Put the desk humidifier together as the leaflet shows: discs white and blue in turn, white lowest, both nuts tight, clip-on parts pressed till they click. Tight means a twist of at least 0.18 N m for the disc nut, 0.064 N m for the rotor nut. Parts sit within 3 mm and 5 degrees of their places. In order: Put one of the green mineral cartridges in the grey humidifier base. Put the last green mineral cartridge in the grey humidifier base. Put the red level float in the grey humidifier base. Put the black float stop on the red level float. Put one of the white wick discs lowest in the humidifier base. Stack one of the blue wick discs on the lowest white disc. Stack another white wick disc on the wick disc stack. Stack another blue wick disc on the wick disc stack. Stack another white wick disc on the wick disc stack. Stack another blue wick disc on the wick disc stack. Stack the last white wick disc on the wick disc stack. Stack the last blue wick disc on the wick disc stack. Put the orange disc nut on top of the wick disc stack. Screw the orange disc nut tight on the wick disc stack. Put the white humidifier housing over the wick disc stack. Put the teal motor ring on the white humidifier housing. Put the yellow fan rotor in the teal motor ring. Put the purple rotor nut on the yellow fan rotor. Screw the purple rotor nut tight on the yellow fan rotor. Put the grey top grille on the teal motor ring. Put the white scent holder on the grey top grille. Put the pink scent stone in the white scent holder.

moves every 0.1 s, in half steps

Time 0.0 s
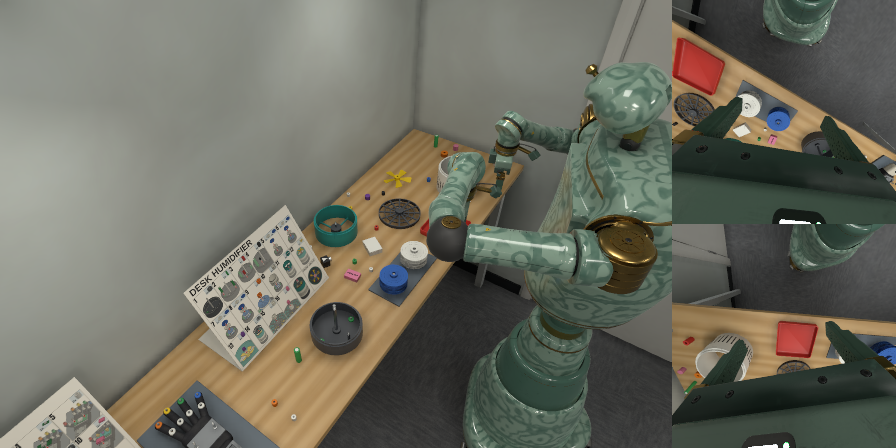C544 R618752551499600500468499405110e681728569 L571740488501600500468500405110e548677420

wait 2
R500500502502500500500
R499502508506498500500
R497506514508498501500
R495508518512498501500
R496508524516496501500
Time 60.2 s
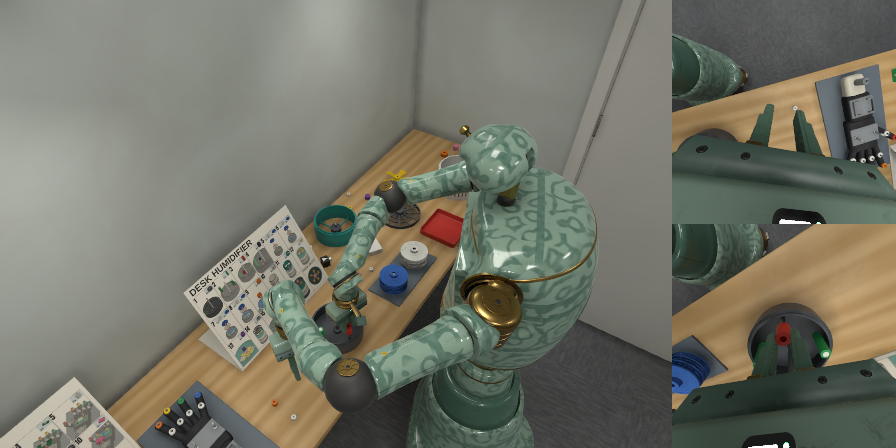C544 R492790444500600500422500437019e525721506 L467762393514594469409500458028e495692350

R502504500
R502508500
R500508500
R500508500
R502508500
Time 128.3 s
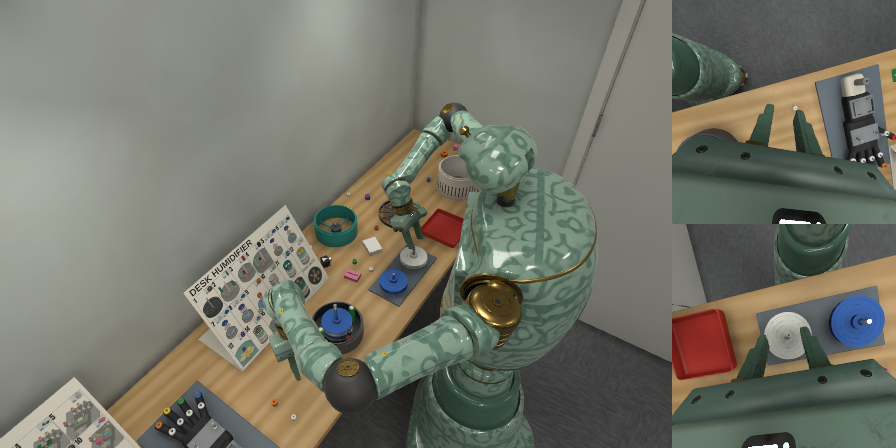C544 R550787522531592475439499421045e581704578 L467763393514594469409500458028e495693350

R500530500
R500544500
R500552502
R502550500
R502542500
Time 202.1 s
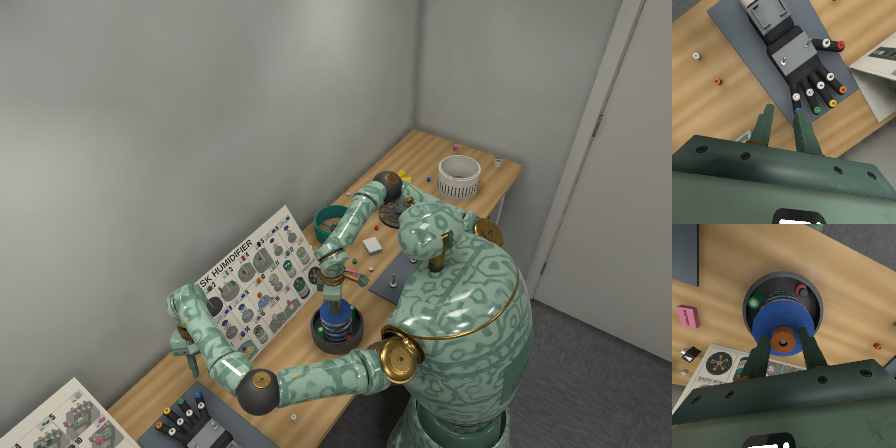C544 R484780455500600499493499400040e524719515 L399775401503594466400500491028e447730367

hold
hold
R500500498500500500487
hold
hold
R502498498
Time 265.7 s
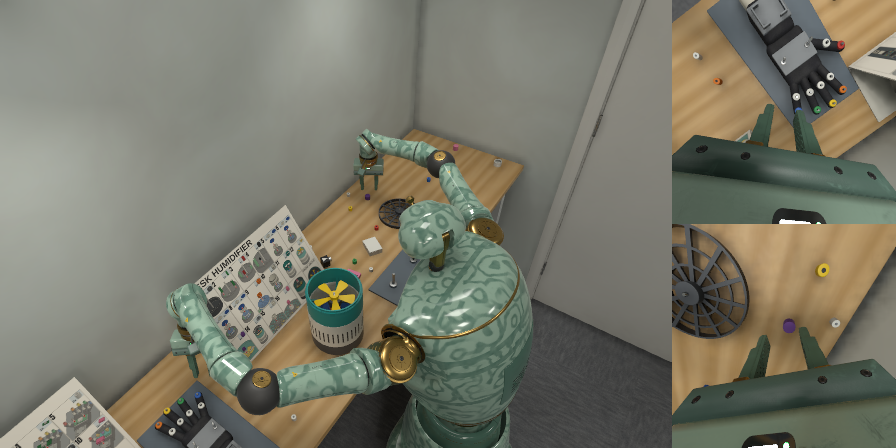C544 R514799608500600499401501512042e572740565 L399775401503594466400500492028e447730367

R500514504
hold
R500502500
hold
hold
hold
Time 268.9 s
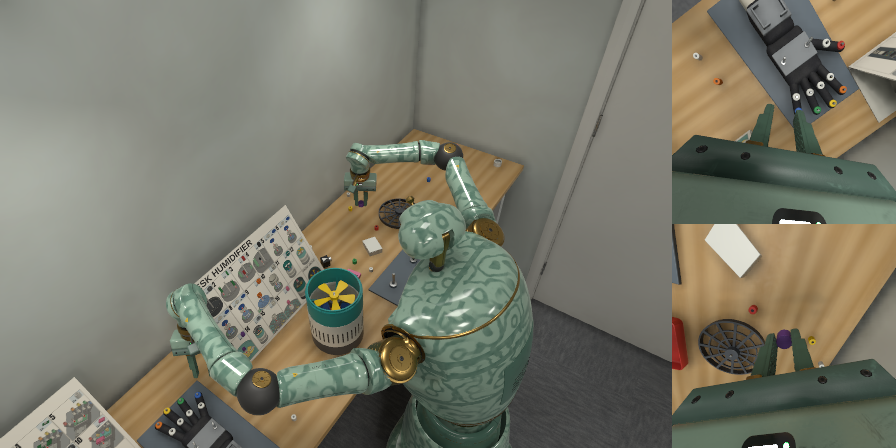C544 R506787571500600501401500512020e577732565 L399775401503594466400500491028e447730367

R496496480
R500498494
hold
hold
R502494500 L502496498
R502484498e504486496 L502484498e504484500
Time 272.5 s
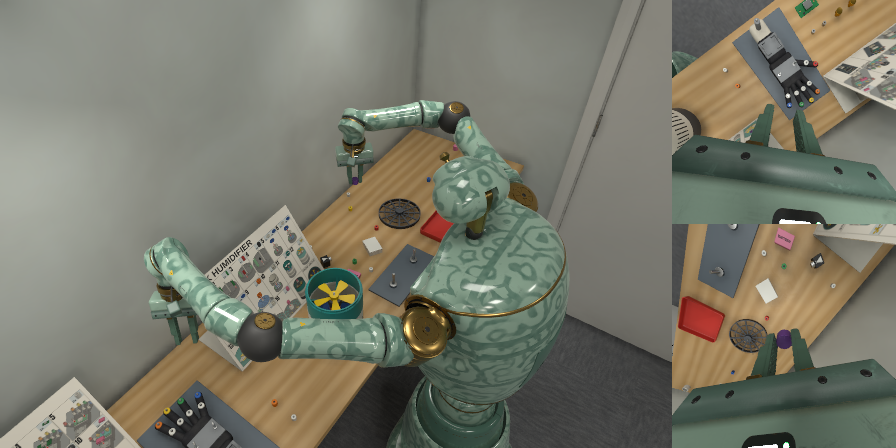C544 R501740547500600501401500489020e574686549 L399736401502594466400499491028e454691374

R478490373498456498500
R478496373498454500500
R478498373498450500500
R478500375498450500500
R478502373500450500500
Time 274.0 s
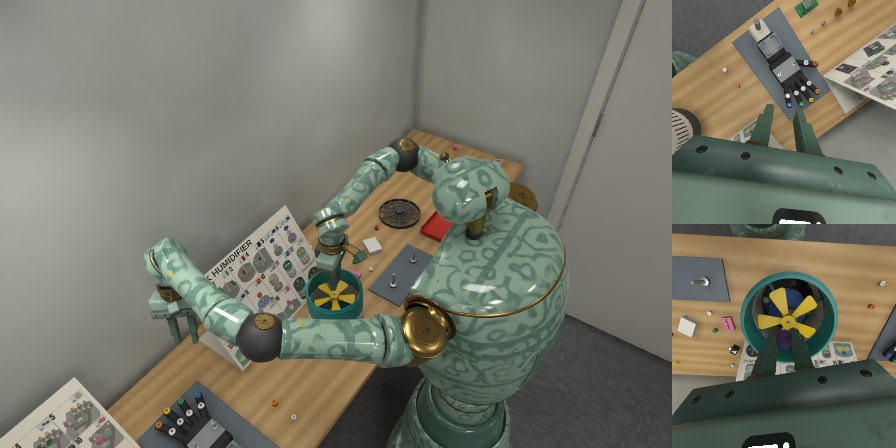C544 R486751455500600500464501407020e533687509 L399736401502594466400499491028e454691374

R497522488
R498514496
R500506500
hold
hold
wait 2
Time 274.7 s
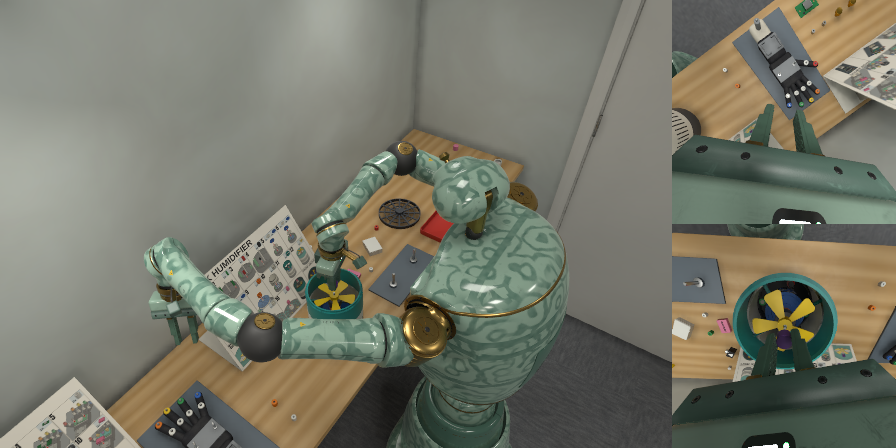C544 R485754454500600500463500407020e532689508 L399736401502594466400499491028e454691374

R500510500
R500522500
R500530500
R500530500
R500520500
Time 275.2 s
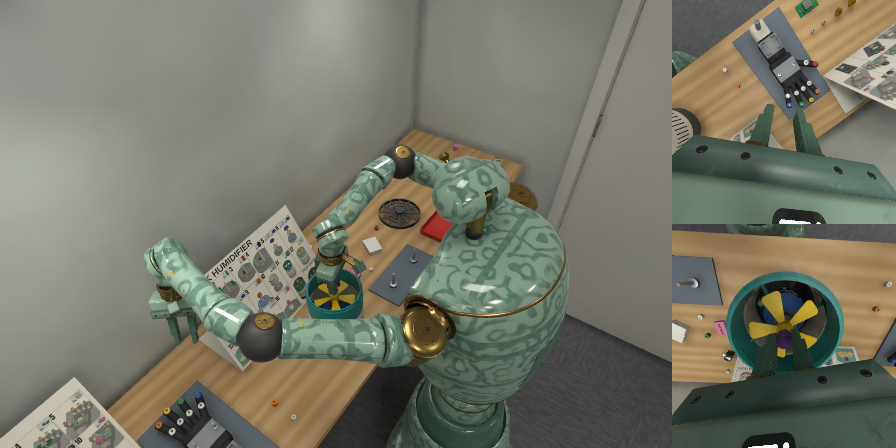C544 R485759454500600500463500407020e531693508 L399736401502594466400499491028e454691374

R502508500
hold
hold
hold
R500502500
R500504500
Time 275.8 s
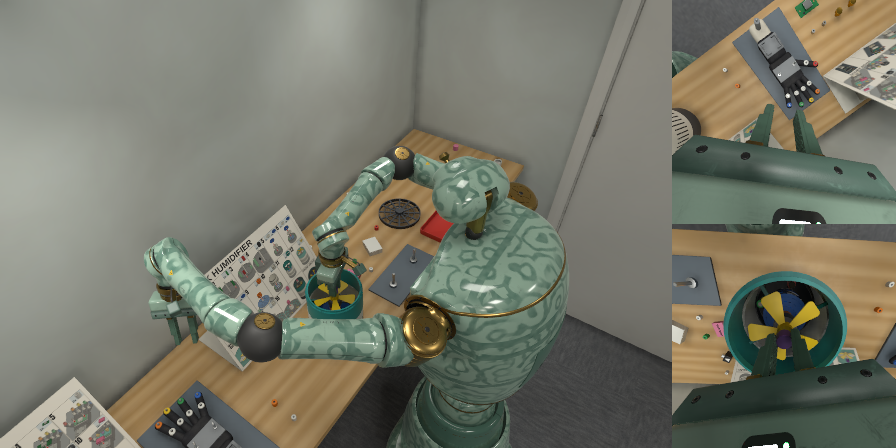C544 R485761454500600500463500407020e531693508 L399736401502594466400499491028e454691374

R502508500
R502510500
R500510500
R500508500
R500500500
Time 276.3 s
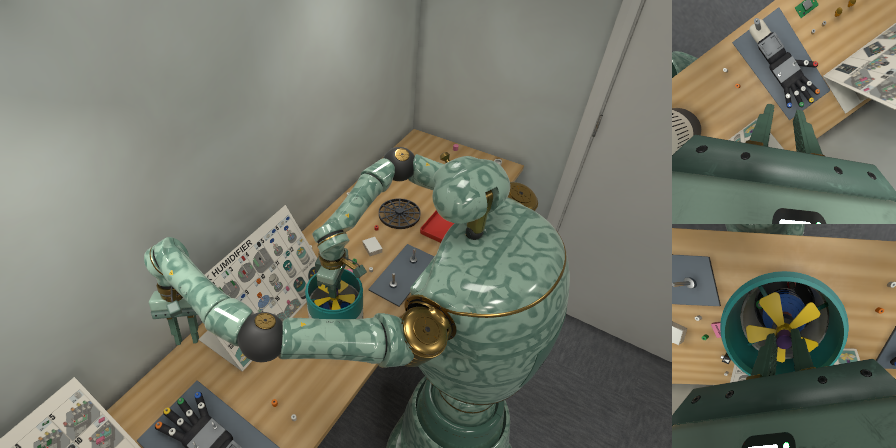C544 R485762454500600500463500407020e531694508 L400736401502594466400499491028e454691374

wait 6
R502502500
R502504500
R502506500
R502510500
R502512500
R502500500
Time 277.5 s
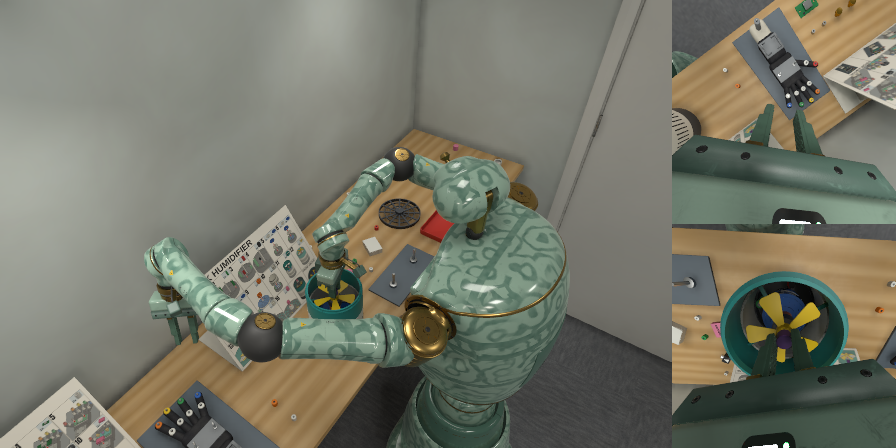C544 R485762454500600500463500407020e531694508 L400736401502594466400499491028e454691374

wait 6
R502502500
R502504500
hold
hold
R502506500
hold
R502506502
R504504500
R502506498
hold
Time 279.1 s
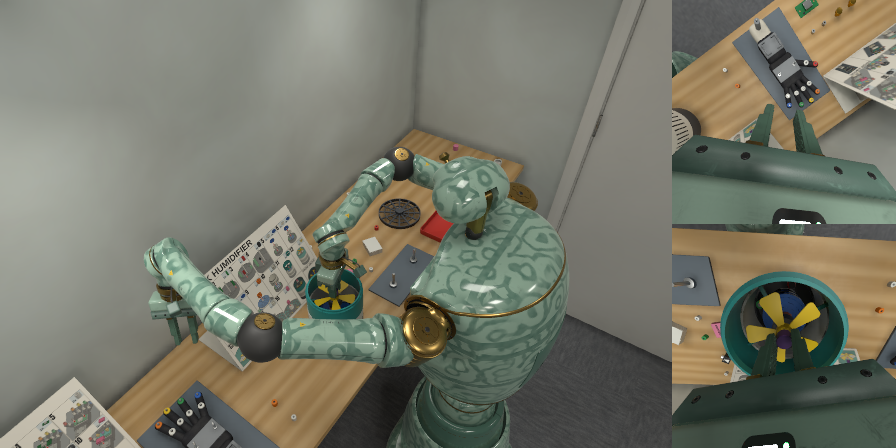C544 R485762454500600500463500407020e531694508 L399736401502594466400499491028e454691374

R500504500
R498504500
R498506500
R498506502
R500506504
hold
R500504504
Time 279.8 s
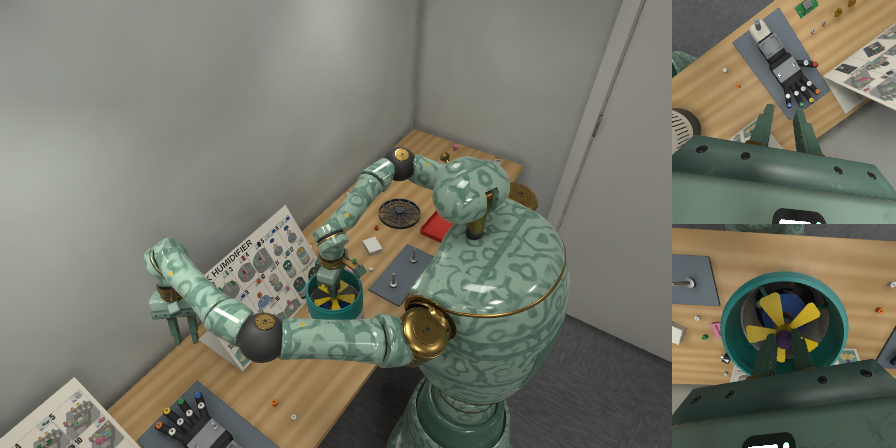C544 R485762454500600500463500407020e531694508 L400736401502594466400499491028e454691374

R502504504
R504504504
R504506502
R504506498
R504506496
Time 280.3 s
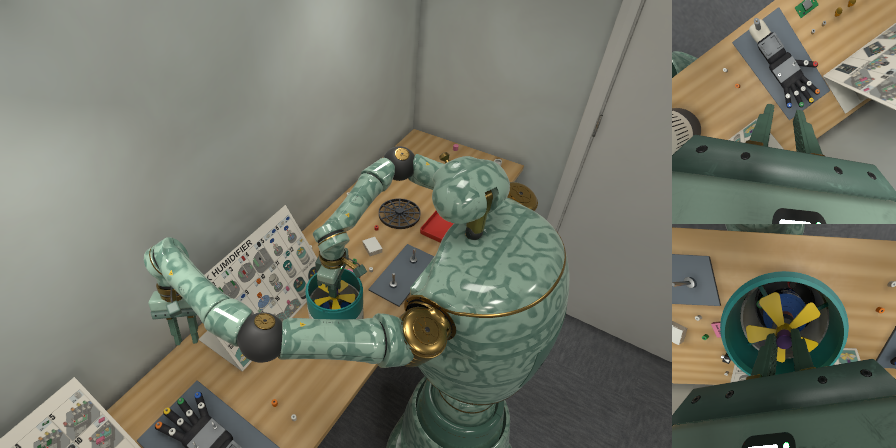C544 R485762454500600500463500407020e531694509 L399736401502594466400499491028e454691374

hold
R504504494
R501504492
R499504492
R498504494
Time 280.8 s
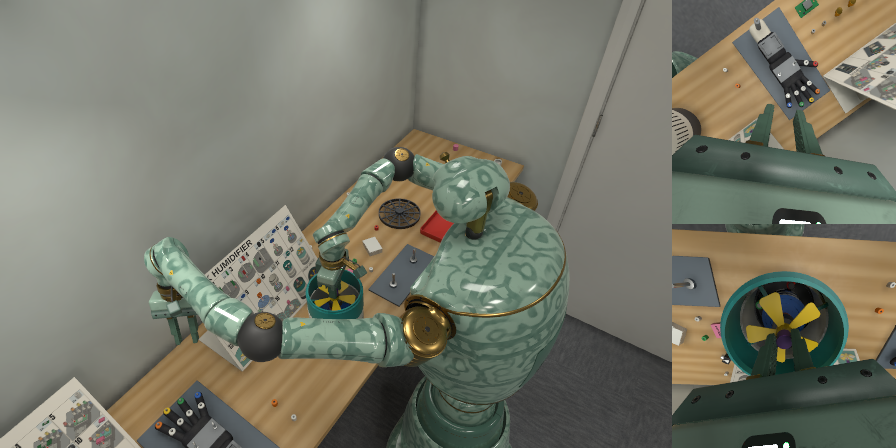C544 R485762453500600500463500407020e531694508 L400736401502594466400499491028e454691374

R496506498
R494504502
hold
R494506504
R496506506
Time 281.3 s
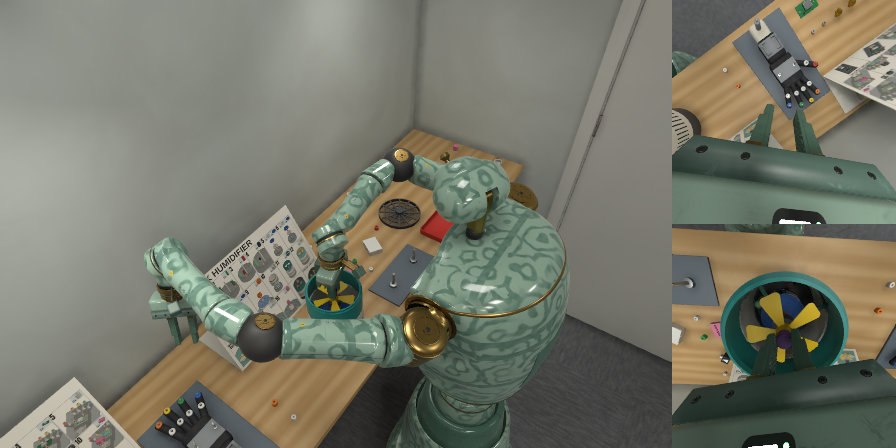C544 R485762453500600500463500407020e531694507 L400736401502594466400499491028e454691374

R497506510
R499506510
R501504508
R503504508
hold
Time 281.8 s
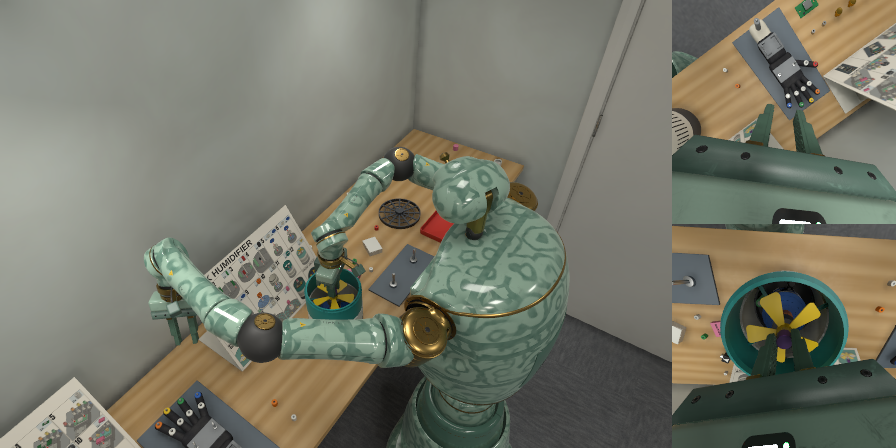C544 R484762455500600500463500407020e531694509 L399736401502594466400499491028e454691374

R504504504
R506504502
R506504504
R508504501
R508504499
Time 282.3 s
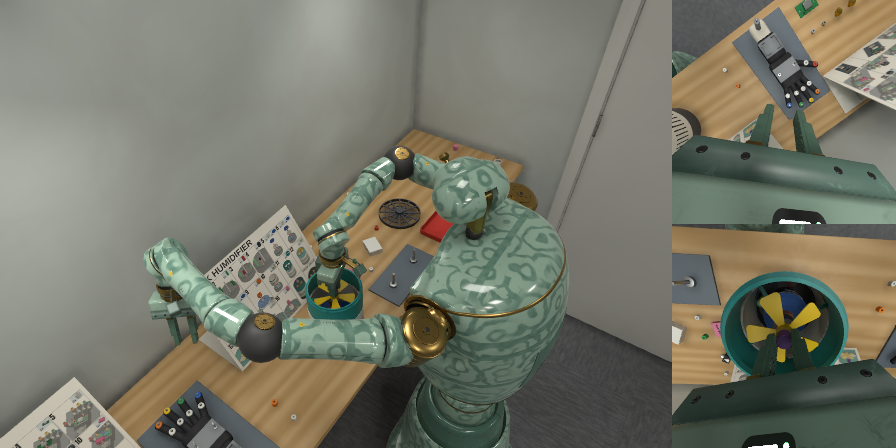C544 R485762455499600500463499407020e531694509 L399736401502594466400499491028e454691374

hold
R506504498
R508506497
R508504495
R508504495
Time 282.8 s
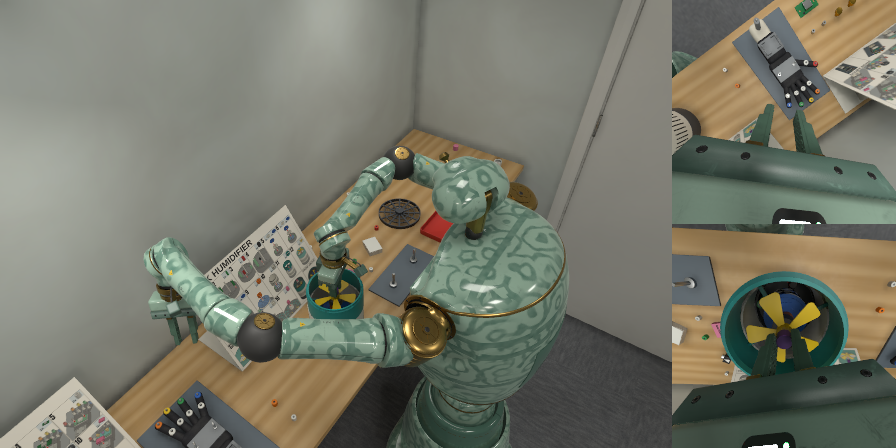C544 R486762454499600500463500407020e531694509 L399736401502594466400499491028e454691374

R506504494
R506504494
R506504494
R504504494
R502504494
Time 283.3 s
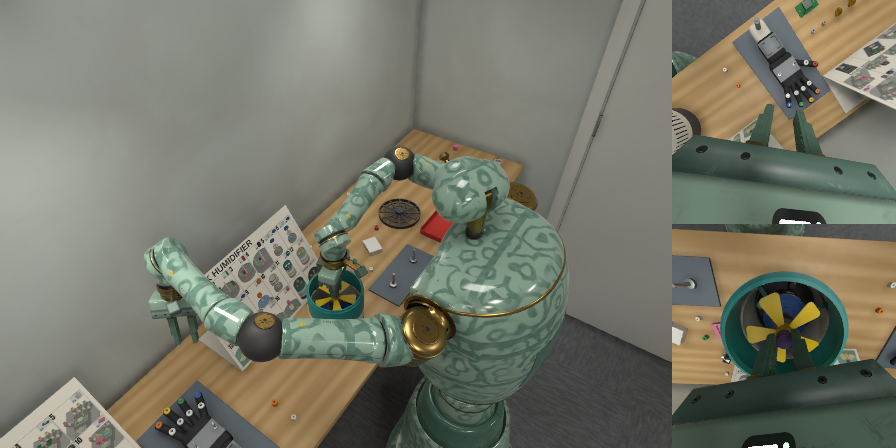C544 R486762454499600501463500407020e531694508 L399736401502594466400499491028e454691374

R502504494
R499504492
R500504494
R498504496
R498504496
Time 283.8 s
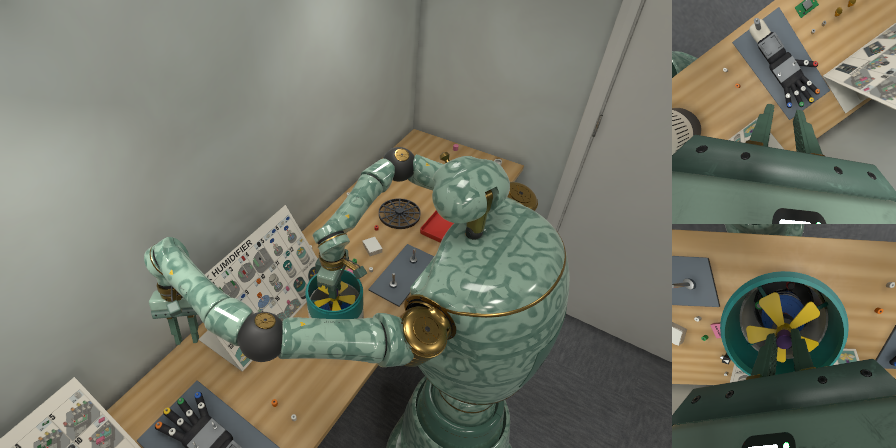C544 R485762453500600500463500407020e531694508 L400736401502594466400499491028e454691374

R498504496
R496504498
hold
R494504500
R496504504
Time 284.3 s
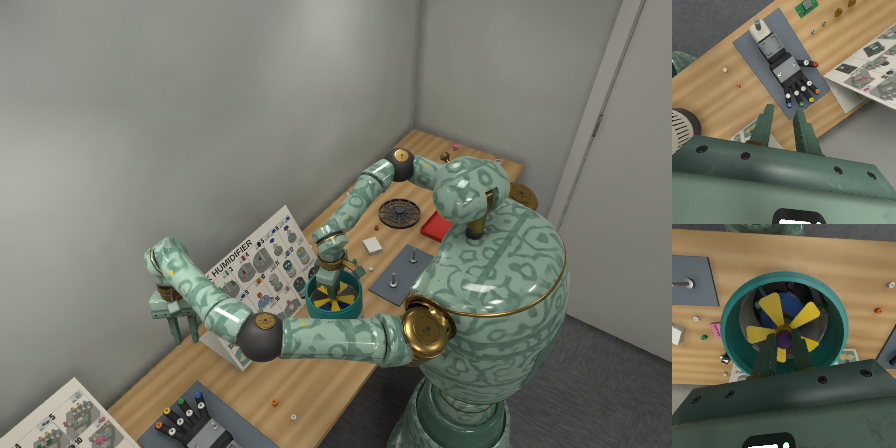C544 R484762453500600500463500407020e530694507 L400736401502594466400499491028e454691374

R496504504
R498504506
R499504508
R501504510
R503504508
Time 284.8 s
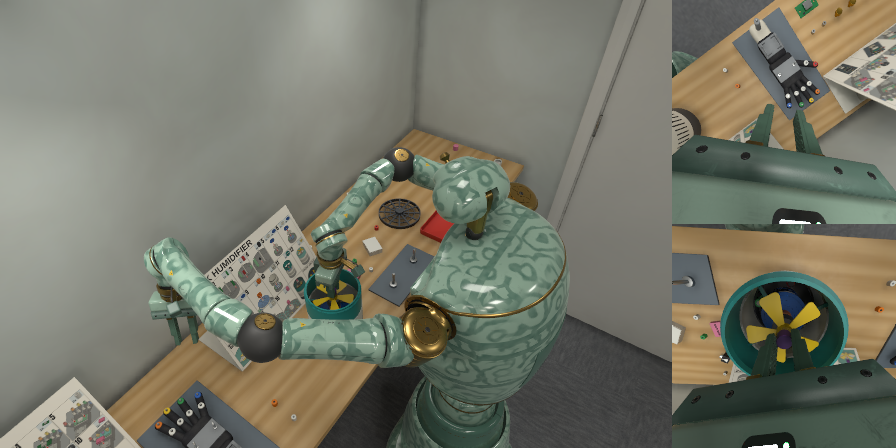C544 R484762454500600500463500407020e531694508 L400736401502594466400499491028e454691374

hold
R504504504
hold
R504504504
R506504502
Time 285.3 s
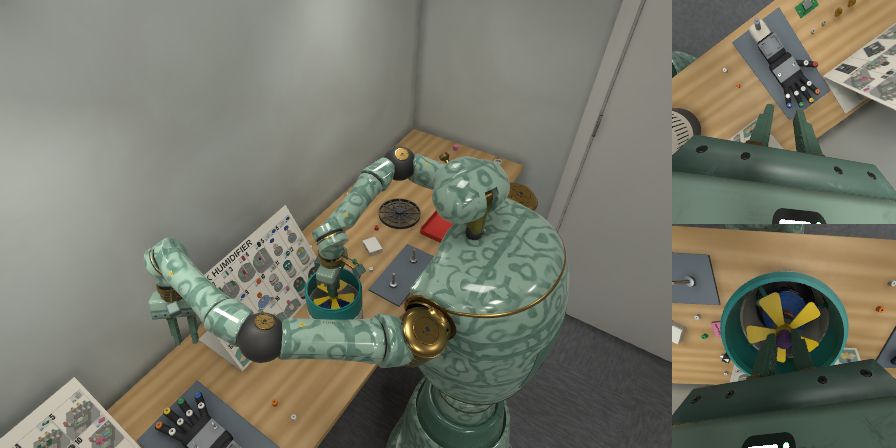C544 R485762455500600500463500407020e531694509 L399736401502594466400499491028e454691374

R506504502
R506504504
R508504501
R508504499
R506504498
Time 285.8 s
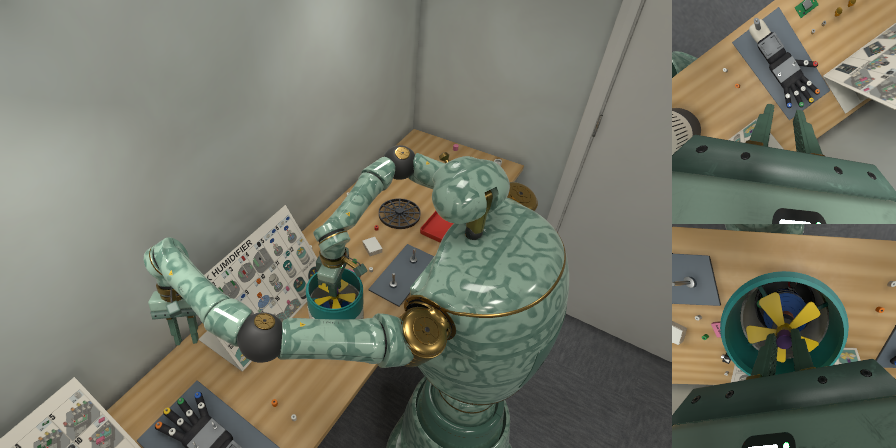C544 R485762455499600500463499407020e531694509 L399736401502594466400499491028e454691374

R506504498
R508504497
R508504497
R508504495
hold
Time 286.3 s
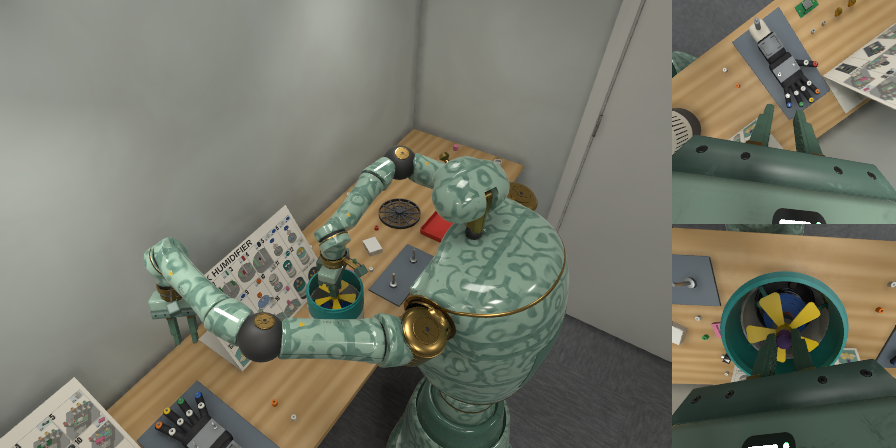C544 R486762454499600500463500407020e531693509 L399736401502594466400499491028e454691374

R506504494
R506504494
R506504494
R504504494
R500504494
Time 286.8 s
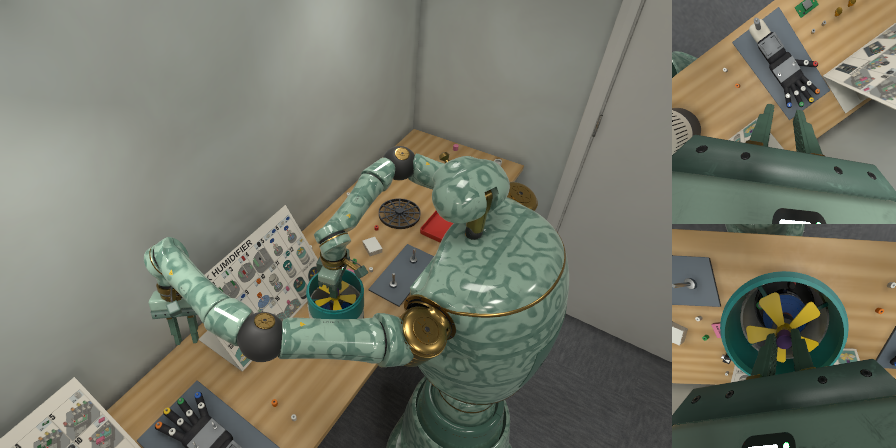C544 R486762454499600501463500407020e531693508 L399736401502594466400499491028e454691374

R500504494
R500504494
R498502496
R498504498
R498504500
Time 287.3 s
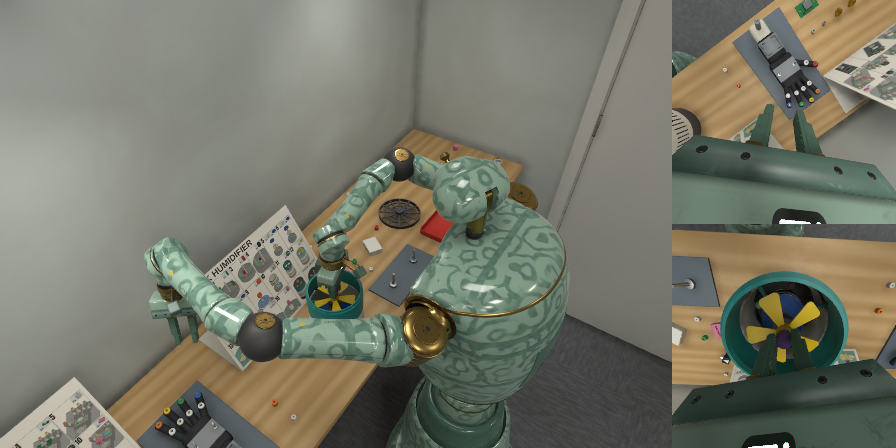C544 R485762453500600500463500407020e531694508 L400736401502594466400499491028e454691374

R496504502
R498504504
R498504506
R500504506500502500500
R500504506500504500500
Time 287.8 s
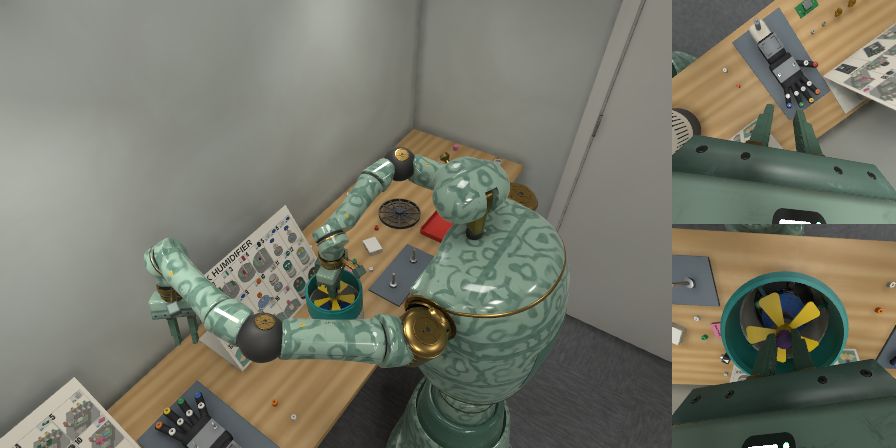C544 R485762454500600500463500407020e531694508 L400736401502594466400499491028e454691374

R500504504502502500500
R500504504502496500500
R502504502500492500500
R502504500500496500500
R502504500500504500500
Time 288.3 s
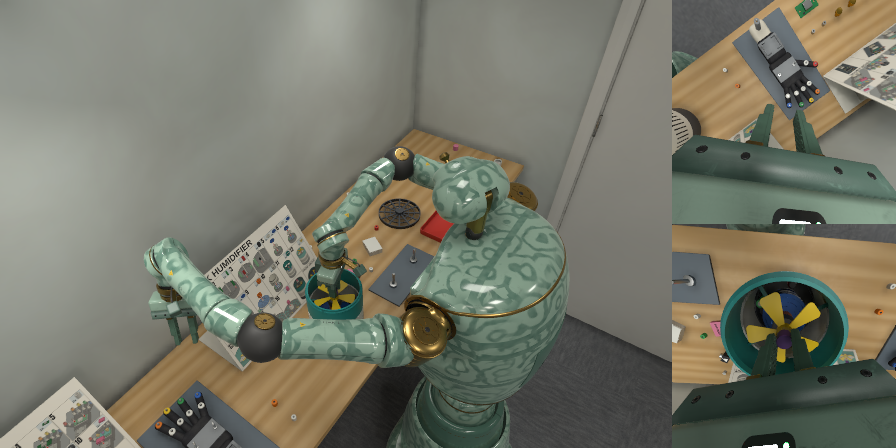C544 R485762454500600500465500406020e531694508 L399736401502594466400499491028e454691374

R502504500500508500500
R504504500500504500500
R504504498500496500500
R502504498500492500500
hold
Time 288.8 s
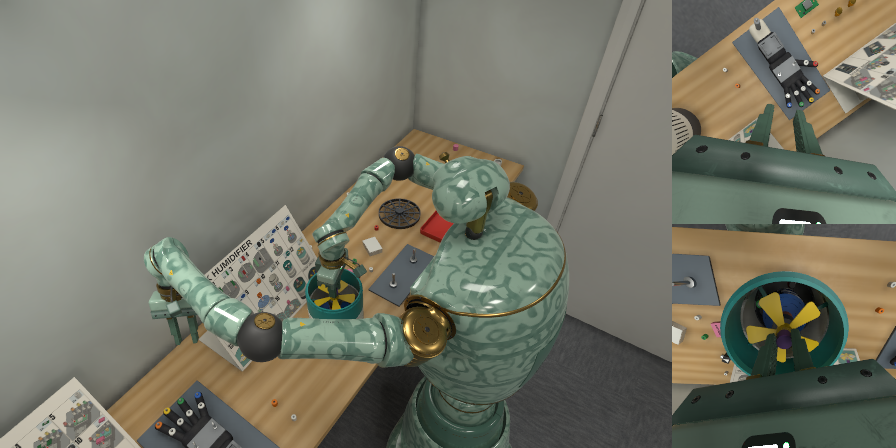C544 R485762454500600500464500407020e531694508 L399736401502594466400499491028e454691374

R502504496500502500500
R502504496500508500500
R500504496
R500504496500498500500
R500504498500492500500
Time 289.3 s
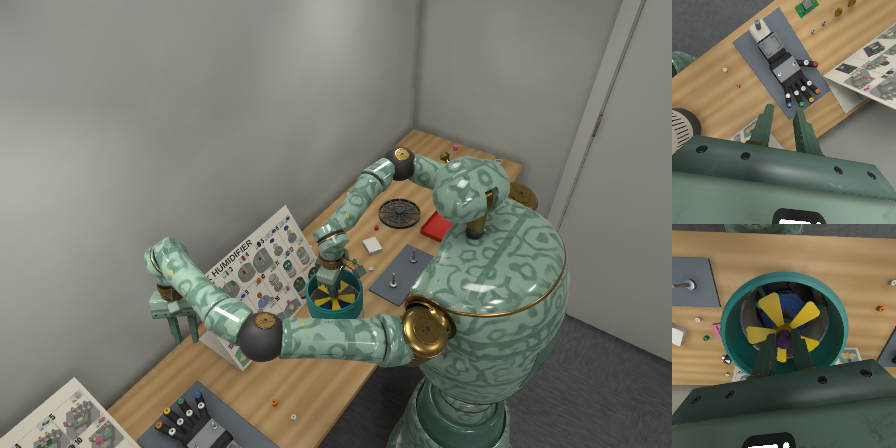C544 R485762454500600500462500407020e531694508 L400736401502594466400499491028e454691374

hold
R498504500500500500500
R500502500500506500500
R500504502500506500500
R500504502500500500500
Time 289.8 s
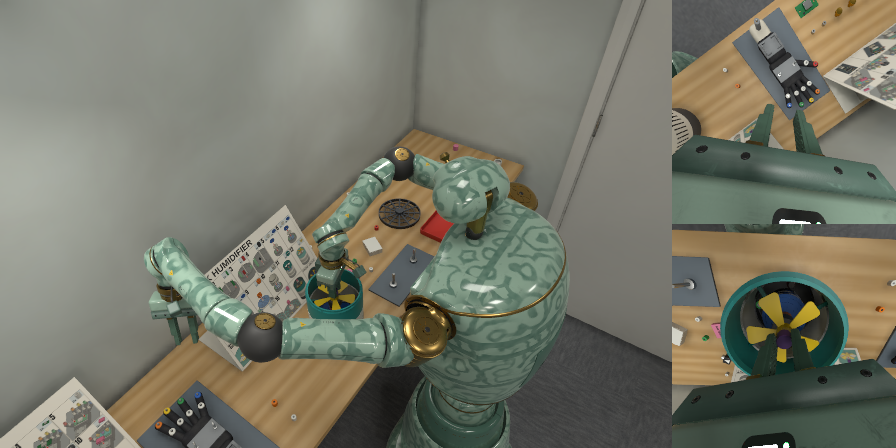C544 R485762454500600500462500408020e531694508 L399736401502594466400499491028e454691374

R500504502500494500500
R502504502500494500500
hold
R502504502500504500500
R502504500500508500500
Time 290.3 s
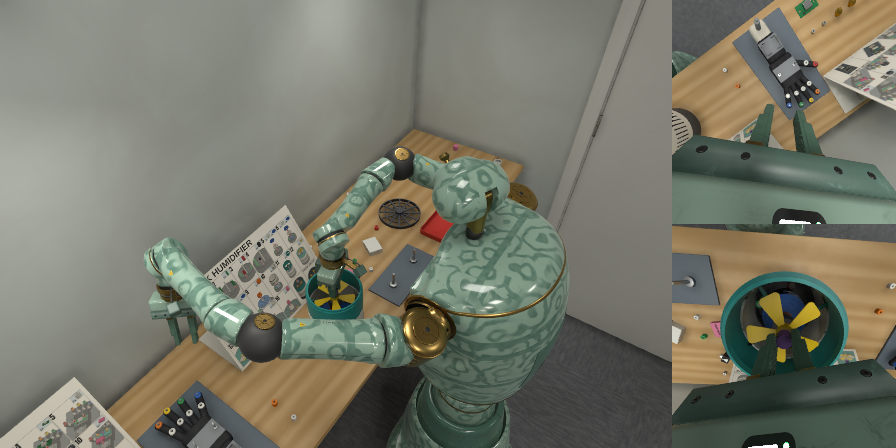C544 R485762454500600500464500407020e531694508 L399736401502594466400499491028e454691374

R502504500500504500500
R502504498500496500500
R502504498500492500500
R500504498
R498504496500502500500
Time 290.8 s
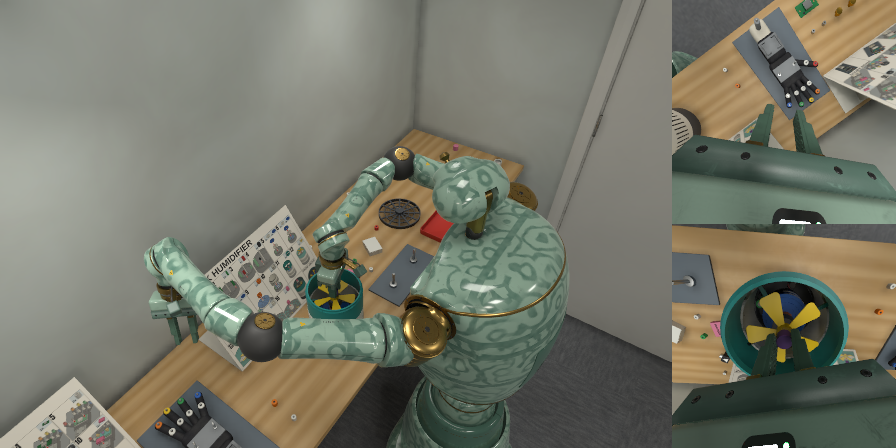C544 R485762454500600500465500406020e531693508 L399736401502594466400499491028e454691374

R498504496500508500500
R498504498
R498504502500496500500
R496504502500492500500
hold
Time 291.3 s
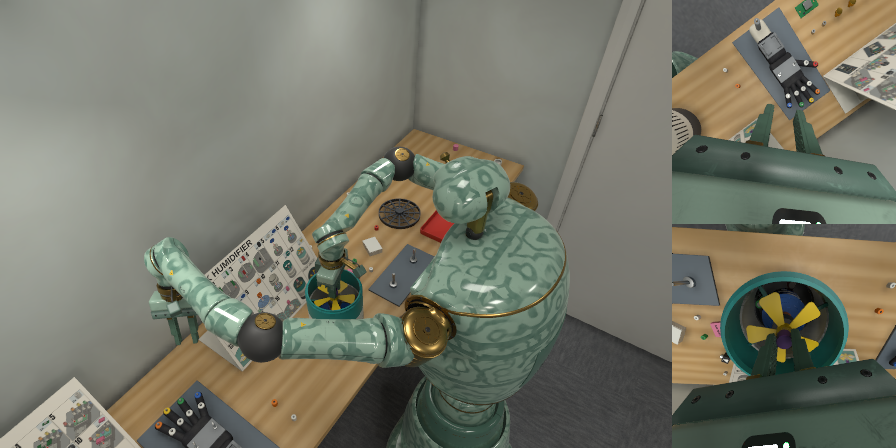C544 R485762454500600500464500407020e531694508 L400736401502594466400499491028e454691374

R500504504500502500500
R500504506500506500500
R502504504500506500500
R502502502500500500500
R504504502500494500500
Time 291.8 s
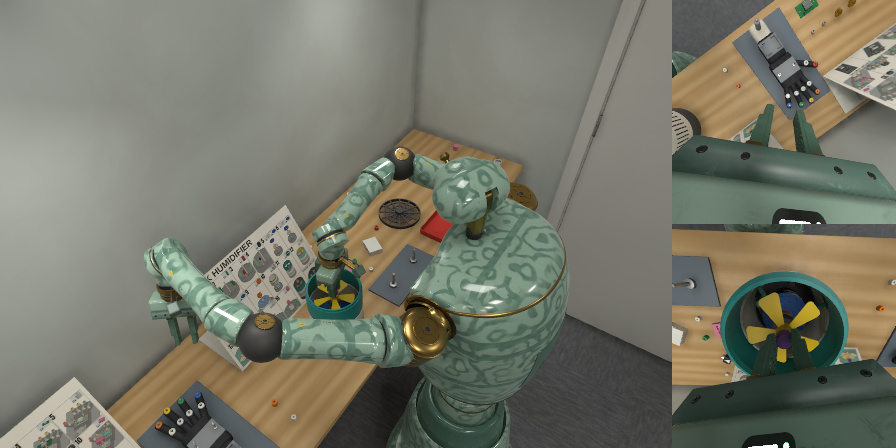C544 R485762454500600500462500407020e531694508 L399736401502594466400499491028e454691374

R506504502500494500500
R506504500500500500500
R506504498500506500500
R506504496500506500500
R504504494500500500500
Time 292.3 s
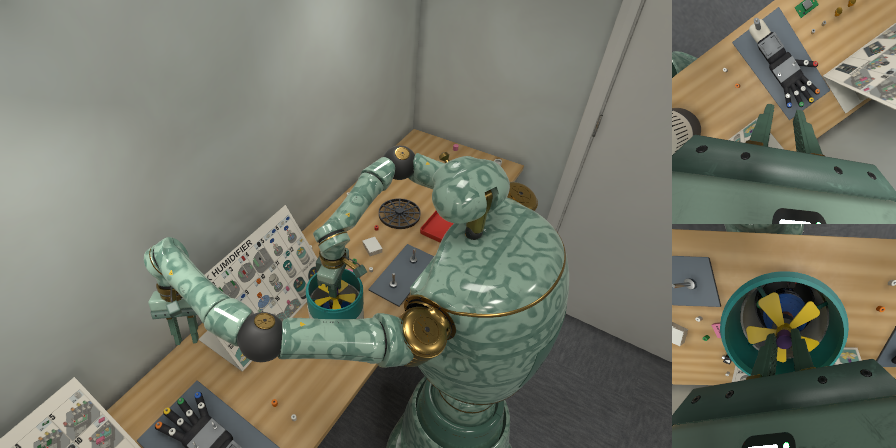C544 R485762454499600500462500408020e531693509 L399736401502594466400499491028e454691374

R504504494500494500500
R502504494500492500500
R500504494500498498500
R498504494500504500500
R498504494500506500500
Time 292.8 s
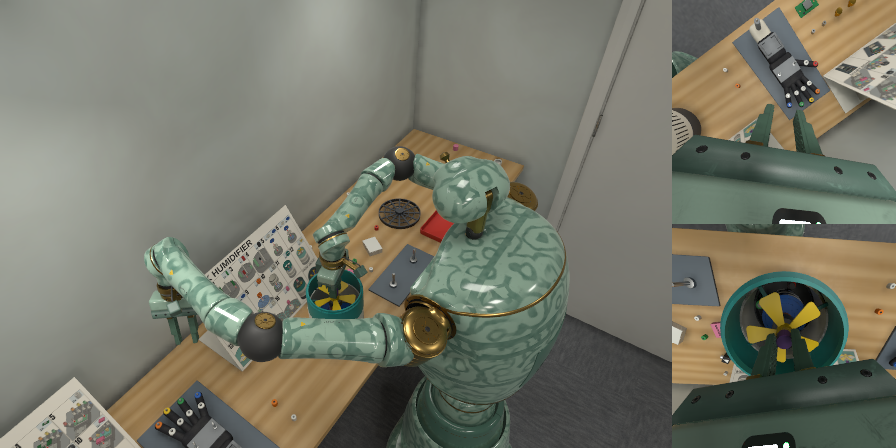C544 R485762454500600500463500407020e531693508 L400736401502594466400499491028e454691374

R498504496
R496504498500496500500
R496502500500492500500
R496504502500496500500
R494504502500504500500
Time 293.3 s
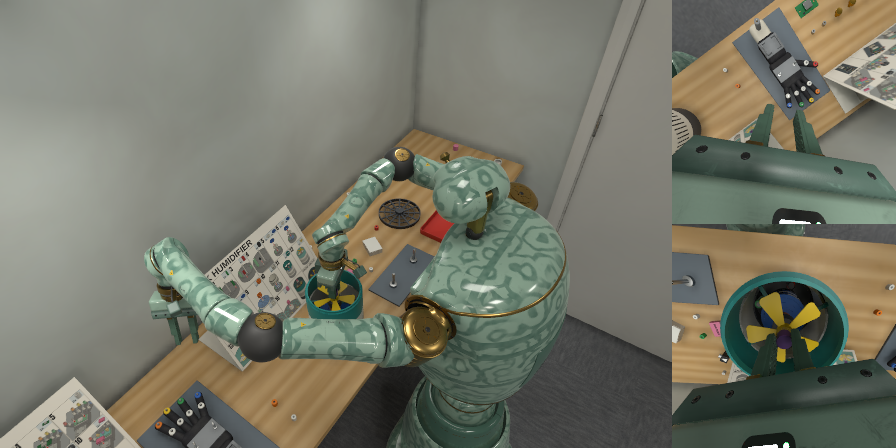C544 R485762453500600500465500406020e531693507 L400736401502594466400499491028e454691374

R496504504500508500500
R496504506
R499504508500498500500
R498504506500492500500
R500504506
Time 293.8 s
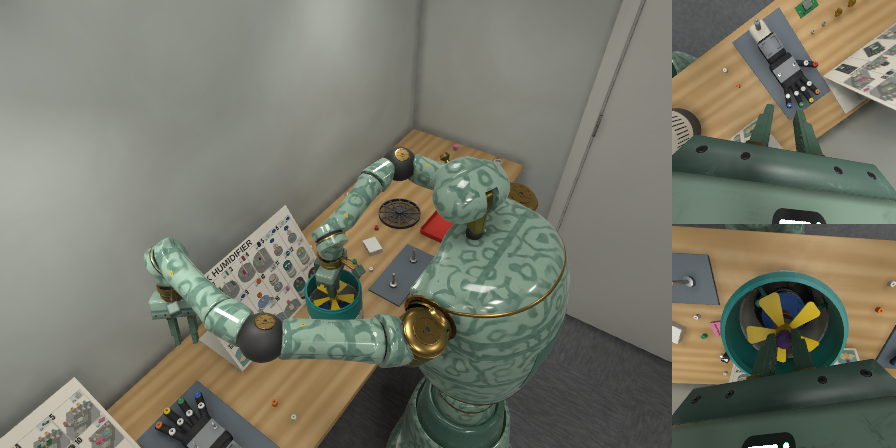C544 R484762454500600500464500407020e531693508 L400736401502594466400499491028e454691374

R502504506500502500500
R502504504500508500500
hold
R504504502500500500500
R506502502500494500500
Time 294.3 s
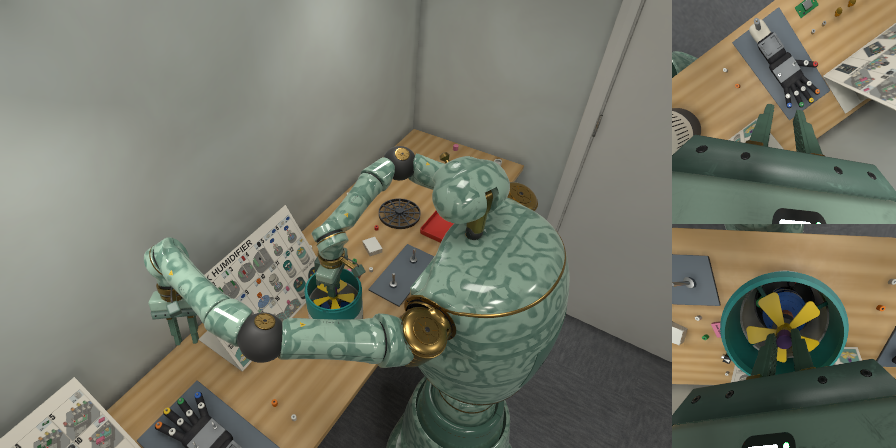C544 R485762455500600500462500407020e531693508 L399736401502594466400499491028e454691374

R506504502500494500500
R506504500500498500500
R506504498500506500500
R508504497500508500500
hold
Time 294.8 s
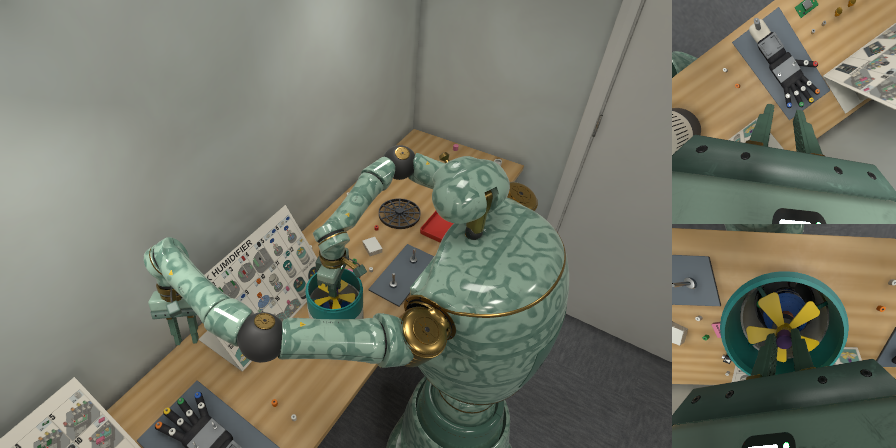C544 R485762455499600500462500407020e531693509 L399736401502594466400499491028e454691374

hold
R502498500500500500515
R502498500500500500510
hold
hold
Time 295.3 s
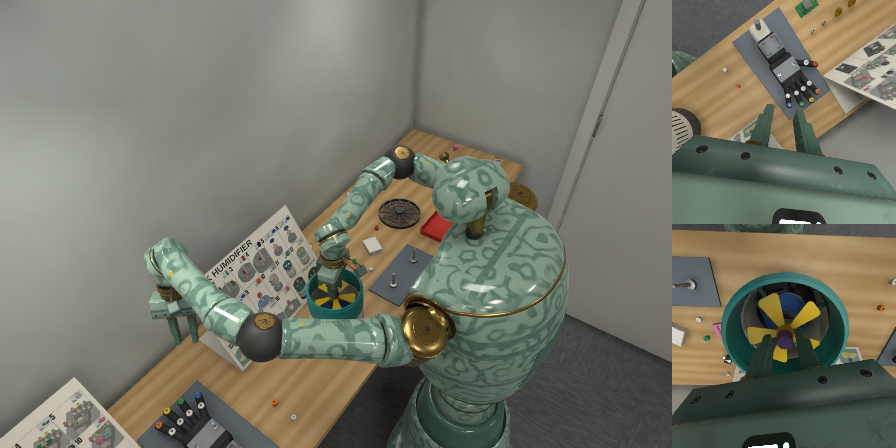C544 R485762455499600500462500408030e531693509 L399736401502594466400499491028e454691374

hold
R500500500500498498500
R500500500500496498500
R500500498500496498500
hold
hold
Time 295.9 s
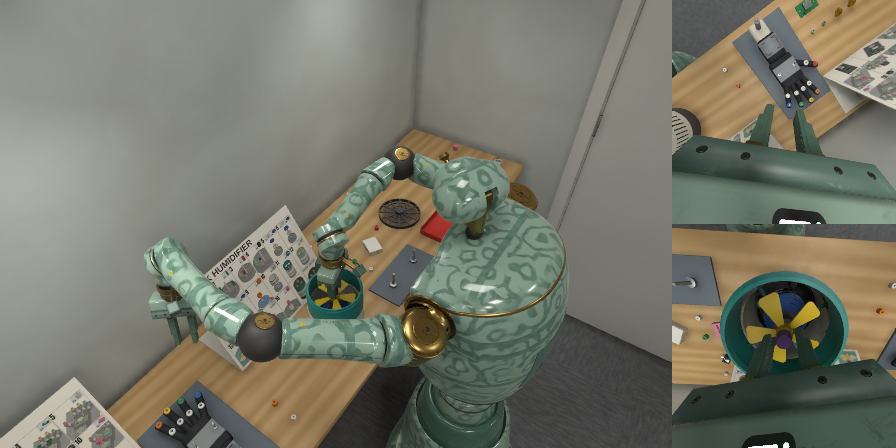C544 R485762454501600500464500407030e531693508 L399736401502594466400499491028e454691374

hold
hold
R500500500500500500487
hold
hold
hold
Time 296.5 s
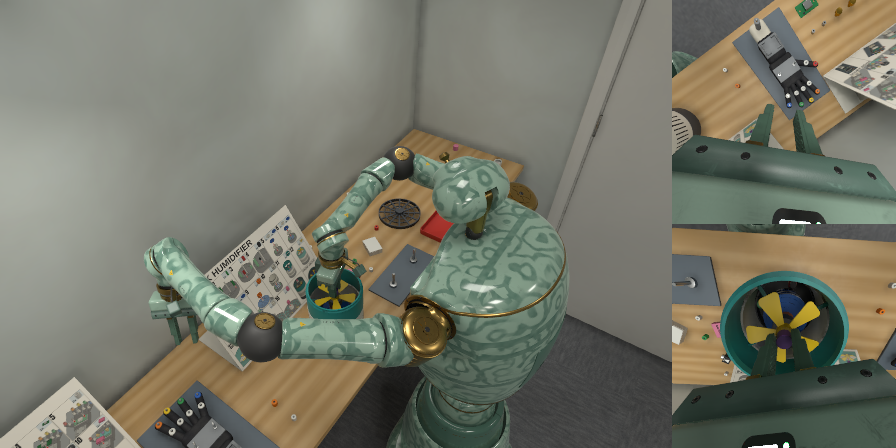C544 R485762454501600500464500407021e531693508 L399736401502594466400499491028e454691374

R500500500500508500500
R500500500500550500500
R500502500498594500500
R502502500498614500500
R502502500498616502500
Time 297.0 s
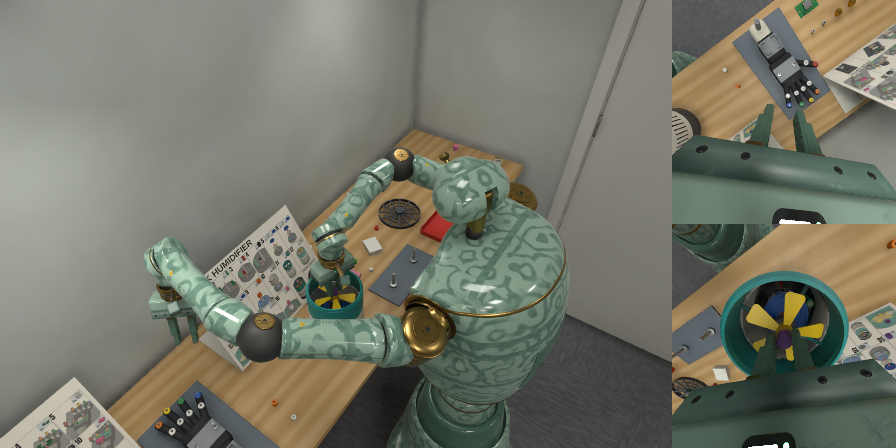C544 R485762454501600500413501451021e531694508 L399736401502594466400499491028e454691374

R502502500498618502500
R502502500498618500500
R502502500498620500500e499522508
R502502500500618500500
R504502500498618500500
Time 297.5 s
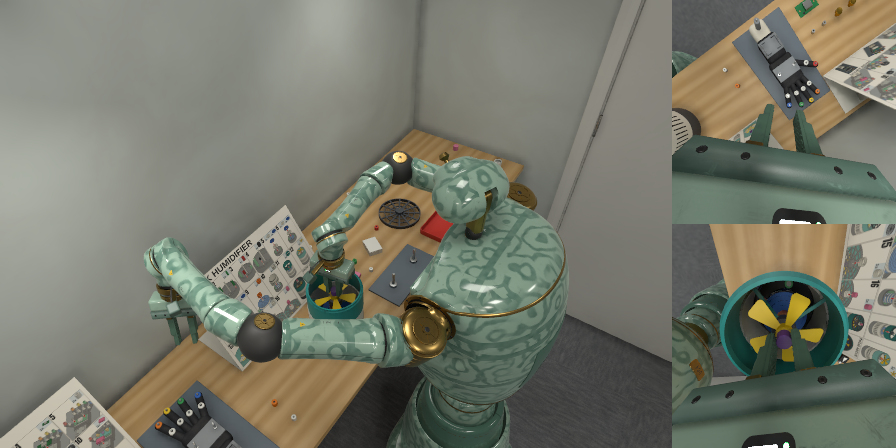C544 R484762454500600499417501555021e530698510 L399736401502594466400500491028e454691374

R504504500498620502500
R504504502500618500500
R506504500500618500500
R506504500498616500500
R506504500498620500500
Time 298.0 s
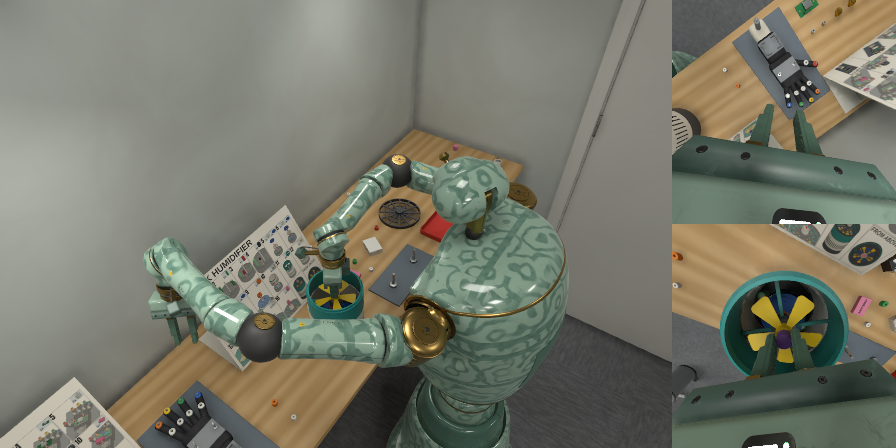C544 R484762454499600500512501599021e530702511 L399736401502594466400500491028e454691374

R504504500498620500500e496530500
R506504498498618500500
R506504498498616500500
R506504498498618500500
R504504498498618500500
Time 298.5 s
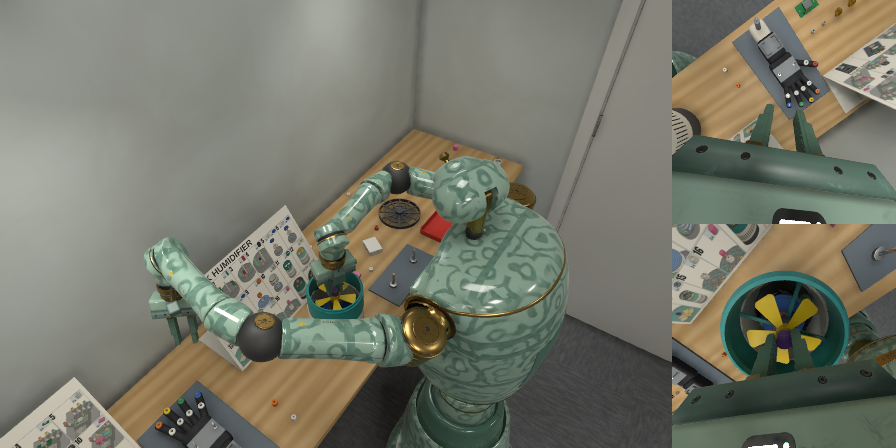C544 R485762455499600501594501534021e530708511 L399736401502594466400499491028e454691374

R504504498498618500500
R504504498498618500500
R504504498498618500500
R504504498498618500500e500538496
R504504500498610500500
